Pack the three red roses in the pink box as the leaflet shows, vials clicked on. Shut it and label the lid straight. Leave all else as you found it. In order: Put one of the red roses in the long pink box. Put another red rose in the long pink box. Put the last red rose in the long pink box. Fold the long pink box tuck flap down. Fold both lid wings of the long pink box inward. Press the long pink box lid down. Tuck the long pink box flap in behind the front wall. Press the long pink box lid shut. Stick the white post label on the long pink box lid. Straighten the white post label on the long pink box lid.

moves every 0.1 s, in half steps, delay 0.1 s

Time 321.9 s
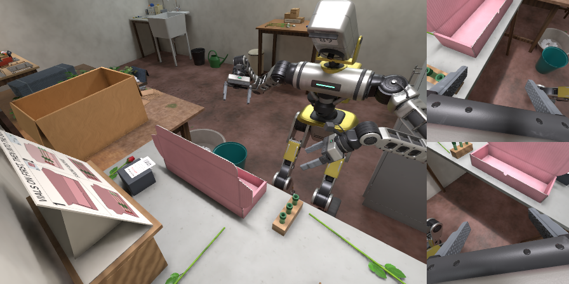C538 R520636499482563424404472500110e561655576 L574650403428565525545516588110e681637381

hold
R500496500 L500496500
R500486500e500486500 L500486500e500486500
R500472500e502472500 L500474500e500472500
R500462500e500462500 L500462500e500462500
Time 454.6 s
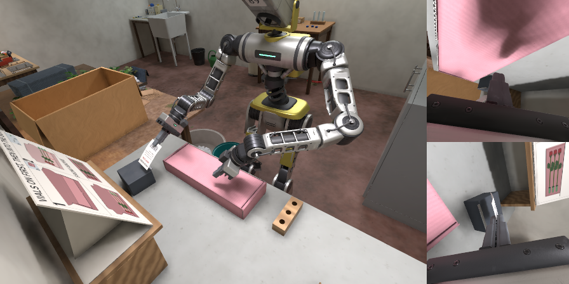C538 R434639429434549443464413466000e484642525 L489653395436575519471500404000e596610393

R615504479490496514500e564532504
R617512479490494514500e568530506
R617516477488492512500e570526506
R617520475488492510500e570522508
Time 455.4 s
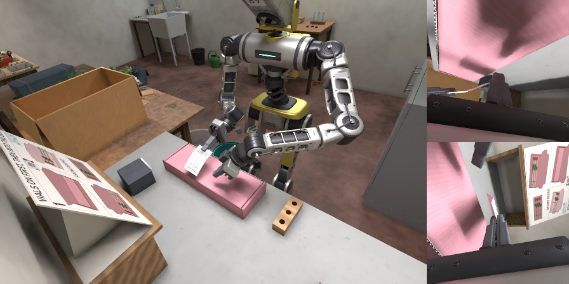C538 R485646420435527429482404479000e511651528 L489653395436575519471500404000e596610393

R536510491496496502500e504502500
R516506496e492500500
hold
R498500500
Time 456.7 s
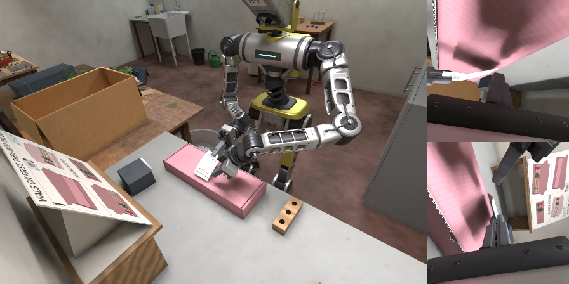C538 R488654420436526428483403480000e512651530 L486654398436575519471500404000e594611393

R506530506e492500510 L465512533
R506526506e486498508 L461514537
R504522504e492498506 L463516533
R504522504e500500506 L471520529
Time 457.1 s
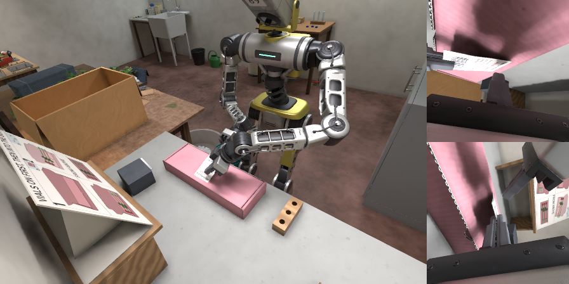C538 R489659421436526427483403480000e510651531 L479657405436575519471500404000e586613396

R506518504e502500506 L481526520500498500500
R504516502 L488526512
R500510500 L494522506
R500504500 L498520502
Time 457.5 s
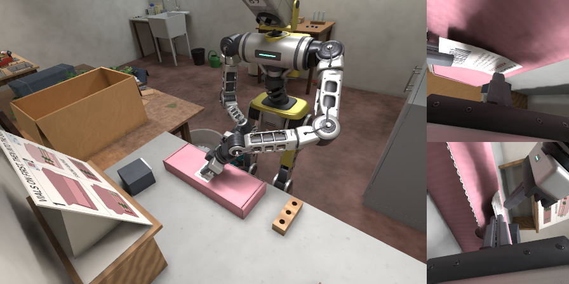C538 R490662421436526427483403480000e511651532 L475663408436575519472500404000e583615399

R500502500 L500516498
R500502500500500500510 L500510500
R500500500500500500509
R500498500
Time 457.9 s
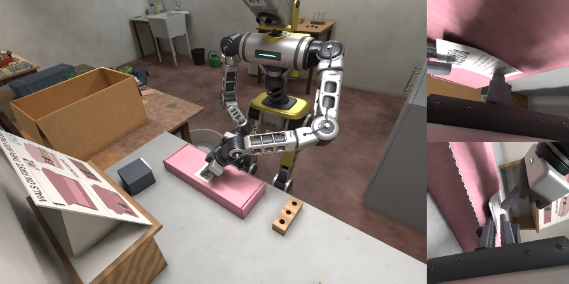C538 R490663421436526427483403480008e511651532 L475664408436574519472500404000e583616400

hold
R500496500
R500496500
R500498502
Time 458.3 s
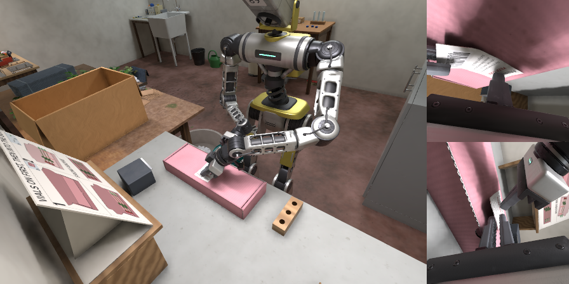C538 R490662421436526427483403480008e511651532 L475664408436574519472500404000e583616400

R502498504e494500502
R504498506e488500502
R510498510e488498506 L500498500
R516500518e490498512 L502488502
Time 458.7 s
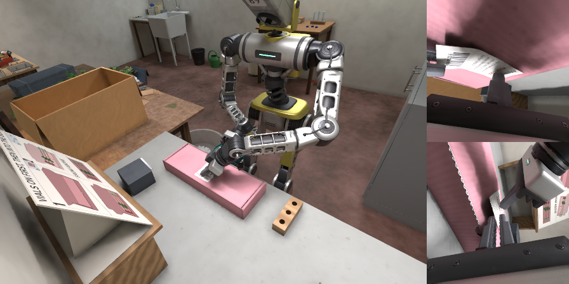C538 R491662423436526427483403480008e509651533 L475664408436574519472500404000e583616399

R517498526e495498520 L512482512
R519492533e489496524 L523484525
R513486538e473492525 L527498531
R503480544e465490529 L525512529
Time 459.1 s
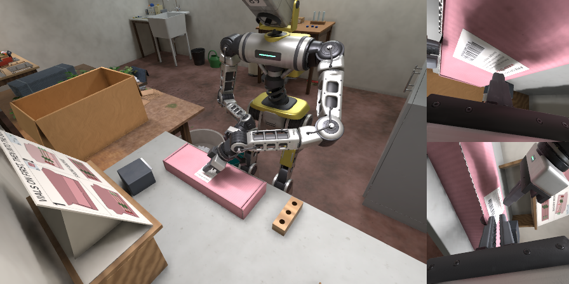C538 R495660430436526427483403480008e506650538 L480661412436575519472500404000e587616398

R487472548e465488539 L514520516
R473468553e465484547 L504522504
R459468555e463478553 L500512502
R451468551e472476559
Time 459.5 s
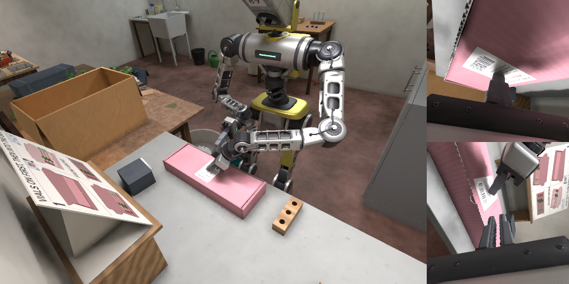C538 R489653442437526427483404480008e497646548 L481664414435574519472500404000e588618399

R451472545e494480558 L502498500
R459478537e509484552 L504488504
R471484525e511488536 L512482514
R482490516e509494522 L521484525
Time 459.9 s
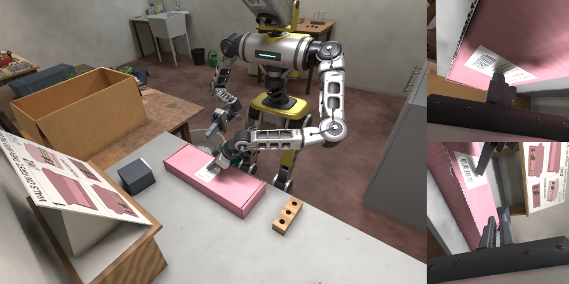C538 R480648450437526427483404480008e497642559 L483662416436574519472500404000e590617398

R490496508 L527498531
L527510529
L516520518
L506522506
